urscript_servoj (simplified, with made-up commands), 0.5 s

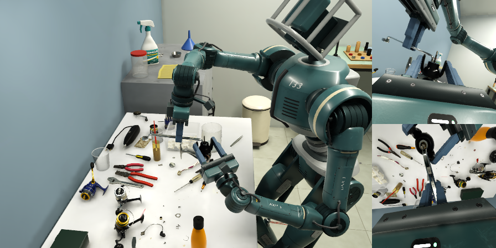R joints 105 1 -90 68 -83 95 -98, 506 47 1036, 11 -3 -99, 26 97 0, 12. L joints 6 18 -9 108 -53 56 -76, 426 71 1008, 23 -88 43, -97 -21 9, 56. Torso joints 353. Base. Camera 691 967 1609, -19 -85 -49, -97 23 -2
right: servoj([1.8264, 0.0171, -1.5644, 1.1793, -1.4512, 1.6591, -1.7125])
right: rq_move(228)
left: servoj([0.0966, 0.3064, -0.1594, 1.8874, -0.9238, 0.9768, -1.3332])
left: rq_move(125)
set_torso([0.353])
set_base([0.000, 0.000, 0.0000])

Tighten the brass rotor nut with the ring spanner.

right: servoj([1.7832, 0.0143, -1.5485, 1.0978, -1.3913, 1.6907, -1.7237])
right: rq_move(255)
left: servoj([0.0962, 0.3061, -0.1584, 1.8890, -0.9207, 0.9792, -1.3337])
left: rq_move(147)
set_base([0.000, 0.000, 0.0002])
